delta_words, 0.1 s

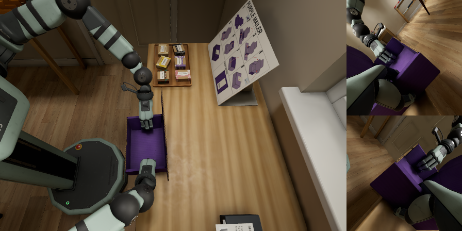R -98 684 126, 2 100 3, -2 -3 100, 5, tips 11 28 104, 17 44 103, 4 47 103, -10 48 101. L -120 663 328, -1 100 -5, -9 5 99, 21, tips 13 -27 103, 17 -59 105, 3 -60 105, -11 -60 102. Base. Camera 1476, 0 88 48, 100 0 0

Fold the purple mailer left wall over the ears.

R left 3 down 16 near 3 tipnear 1 close 4t504524489i500492497m500499500r500499500 L up 1 away 4 tipaway 0 close 15t500488496i500514496m500507498r500503500 B500500500
